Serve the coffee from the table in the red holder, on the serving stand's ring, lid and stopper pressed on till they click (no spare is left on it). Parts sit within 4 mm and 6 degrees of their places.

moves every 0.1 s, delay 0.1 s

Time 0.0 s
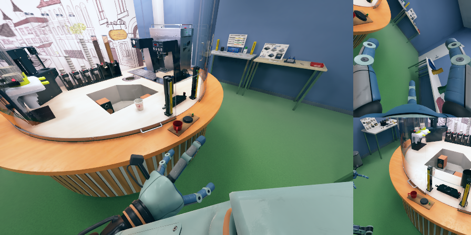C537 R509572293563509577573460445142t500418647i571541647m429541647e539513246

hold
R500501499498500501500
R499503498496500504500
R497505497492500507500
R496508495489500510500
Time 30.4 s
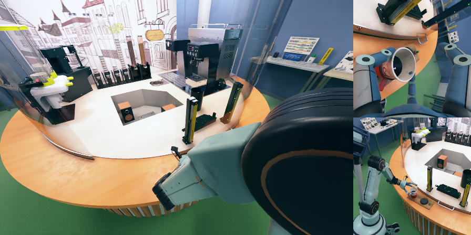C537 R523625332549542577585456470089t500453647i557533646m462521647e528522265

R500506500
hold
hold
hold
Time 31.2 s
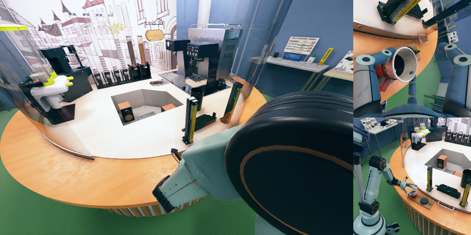C537 R523627332549541577585456470088t500453647i557533646m463522646e527523266

Rt500496500i504502500m497502500
Rt500486500i509505500m485508500
R500499499t500482500i510506500m480511500
R498497496t500486500i505503500m483509500
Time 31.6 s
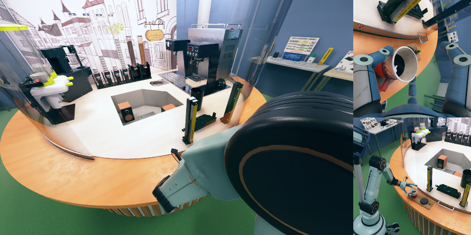C537 R523627332549541577585456470111t500441647i565538646m452529647e527523266

R495494492i499499500
R490490486i494496500
R487486481i492495500
R487481480i493496500
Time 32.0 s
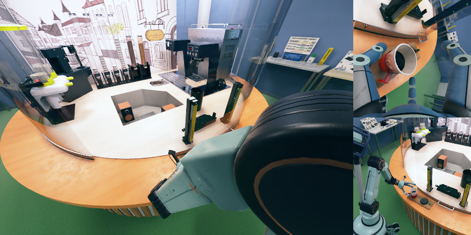C537 R520623326548541577585456470119t500434647i561535647m443533647e528521261

R488478480
R492477478
R497478477
R502483479
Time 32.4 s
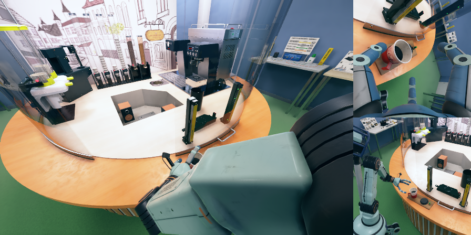C537 R516614318548541577585456470116t500434647i557533647m443533647e532517256

R504489483
R503494491
hold
R500500500
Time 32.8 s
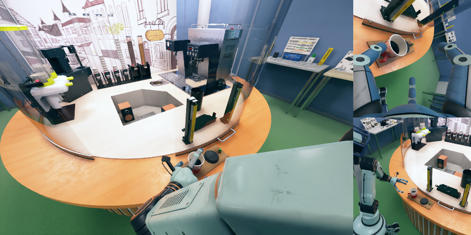C537 R517610312548541577585456470116t500434647i557533647m443533647e538515251

hold
hold
B499498502
B499494505
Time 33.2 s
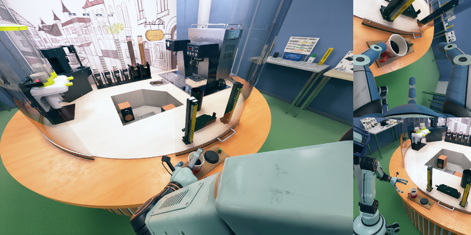C537 R518610312549541577585456470116t500434647i557533647m443533647e538515251

B499489508
B499485511
B499481514
B499477517
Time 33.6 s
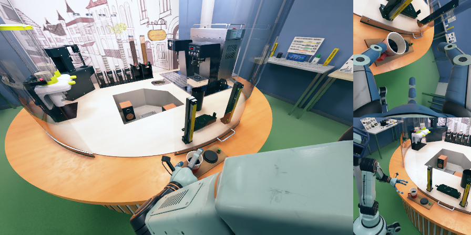C537 R517610312549541577585456470116t500434647i557533647m443533647e538515251

B498474520
B498471523
B498468525
B498466526
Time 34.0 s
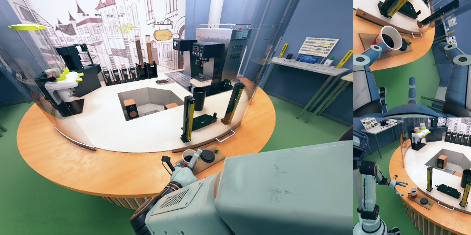C537 R517610312549541577585456470116t500434647i557533647m443533647e538515251

B498464527
B498463528
B498463529
B498463529
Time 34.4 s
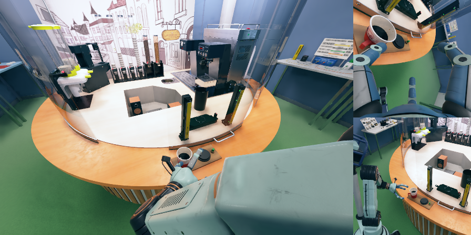C537 R517610312549541577585456470116t500434647i557533647m443533647e538515251

B498463528
B498463528
B498464527
B498466526
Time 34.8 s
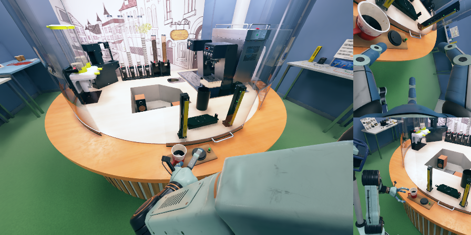C537 R517610312549541577585456470116t500434647i557533647m443533647e538515251

B498469524
B498472522
B498475520
B498478517
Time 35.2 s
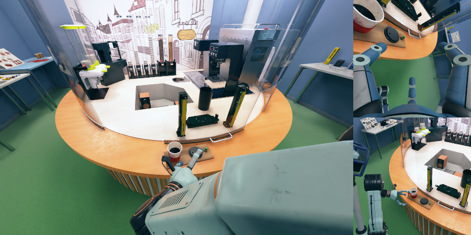C537 R517610312549541577585456470116t500434647i557533647m443533647e537515251

B499482513
B499486510
B499490507
B499494505
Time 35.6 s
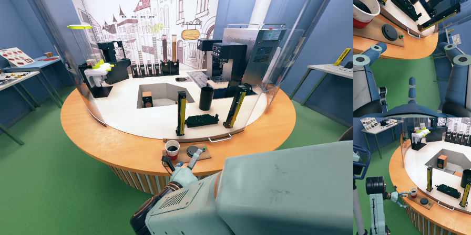C537 R517610312549541577585456470116t500434647i557533647m443533647e537515251

hold
hold
hold
hold
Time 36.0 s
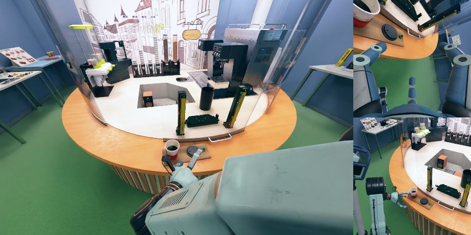C537 R517610312549541577585456470116t500434647i557533647m443533647e538515251

hold
R508501506499500501500
R517503513497499502500
R531504522495499504500
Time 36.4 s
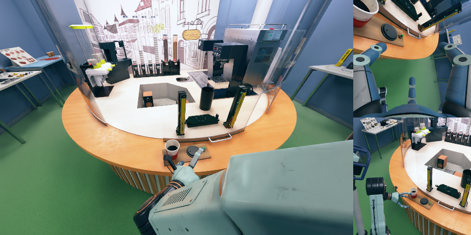C537 R521611315548543576585457471116t500434647i557533647m443533647e541514250

R541505529494499505500
R548506534493498506500
R552506536493497505500
R553504535494497504500
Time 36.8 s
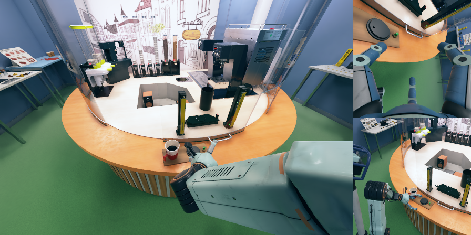C537 R540614329542555572589461478116t500434647i557533647m443533647e551512245

R553503535494496504500
R553502536494495504500
R554500537494494503500
R553499537494492503500
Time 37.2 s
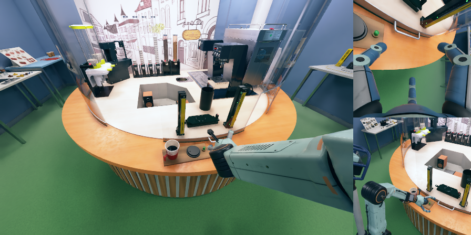C537 R562615345534564569592464487116t500434647i557533647m443534647e552512244

R550499535495491503500
R536499524496493502500
R520499513498496501500
R511498507499497500500
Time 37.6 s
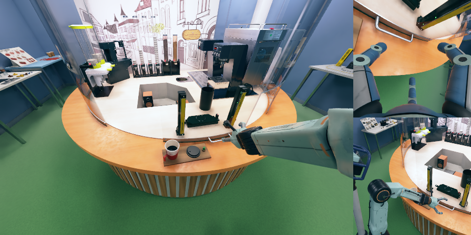C537 R577616356525569568594467499116t500434647i557533647m443534647e552513250

R510499507499498500500
R510499507499498500500
R510499507499498500500
R509499507500497501500
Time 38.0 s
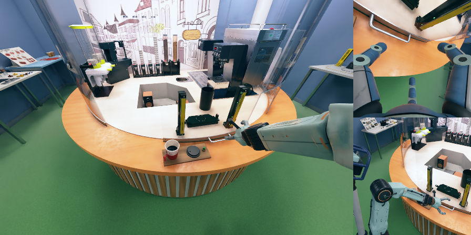C537 R581615359522570567594467503116t500434647i557533647m443534647e553514253

R509499507499497501500
R511500506499498500500
R511501505499498500500
R517499511499495502500
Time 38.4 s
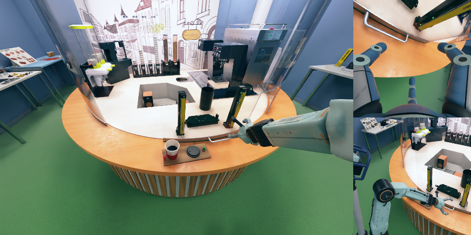C537 R586615362519572567595468507116t500434647i557533647m443534647e555515255

R534497523498490503500
R549496532497485503500
R556496534496483503500
R557495532497482503500
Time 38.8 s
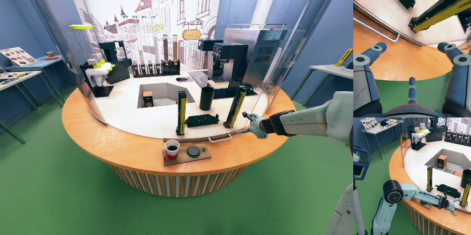C537 R603614374503576565593474527116t500434647i557533647m443534647e565522269

R556495531499481502500
R556496531501480500500
R556496531503480499500
R551497530505482498500
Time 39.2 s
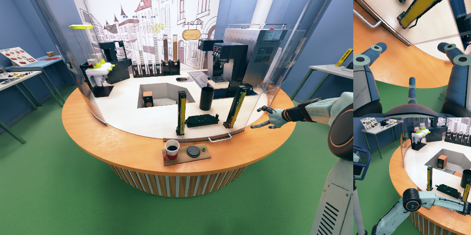C537 R627612388483576562581475553116t500434647i557533647m443534647e586539284

R545497529507485497500
R533498527508489496500
R515498525507493496500
R497498524505497498500
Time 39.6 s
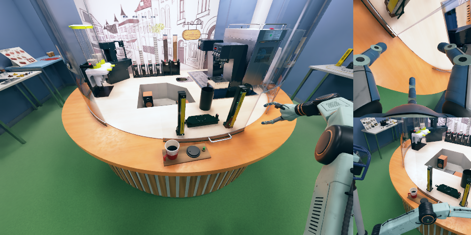C537 R641612398475573564570468564116t500434647i557533647m443534647e599556291

R484498522
R478500517
R475499507501502499500
R473499498
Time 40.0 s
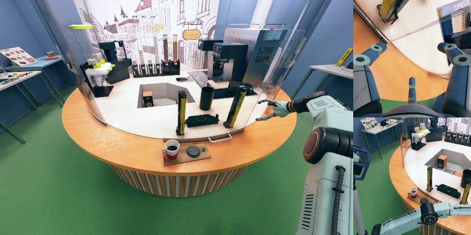C537 R634612406475571566569465564116t500434647i557533647m443534647e598561295

R471499490500503500500
R468500485500504501500
R463499482500503500500
R455500480499502500500i502497500
